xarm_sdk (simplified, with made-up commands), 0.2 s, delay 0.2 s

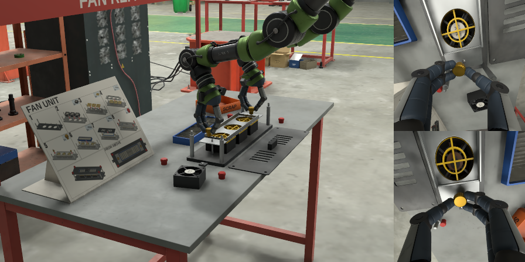R 580 -175 91, 1 1 -100, 100 -5 1, 14, tips 0 -17 144, 12 17 146, -12 12 145. L 594 172 106, 1 -1 -100, -95 31 -1, 15, tips 0 17 144, 12 -15 145, -12 -13 145. Base. Camera -131 1616 647, 45 -83 -32, -88 -47 -1
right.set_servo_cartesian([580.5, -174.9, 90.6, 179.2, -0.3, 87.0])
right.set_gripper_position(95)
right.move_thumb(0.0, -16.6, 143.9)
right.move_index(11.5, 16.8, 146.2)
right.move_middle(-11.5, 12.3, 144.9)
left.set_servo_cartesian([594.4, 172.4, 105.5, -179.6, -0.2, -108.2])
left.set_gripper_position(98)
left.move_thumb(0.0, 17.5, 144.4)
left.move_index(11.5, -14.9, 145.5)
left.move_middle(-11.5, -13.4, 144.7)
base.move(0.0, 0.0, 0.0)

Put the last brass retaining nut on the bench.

right.set_servo_cartesian([579.1, -174.5, 93.3, 179.8, 0.0, 142.3])
right.set_gripper_position(0)
right.move_thumb(0.0, 4.7, 134.0)
right.move_index(11.5, -4.5, 137.0)
right.move_middle(-11.5, -3.0, 137.6)
left.set_servo_cartesian([594.2, 172.7, 106.3, -179.7, 0.3, -153.0])
left.set_gripper_position(0)
left.move_thumb(0.0, -2.9, 136.0)
left.move_index(11.5, 4.0, 137.4)
left.move_middle(-11.5, 1.4, 138.7)
base.move(0.1, 0.0, 0.0)
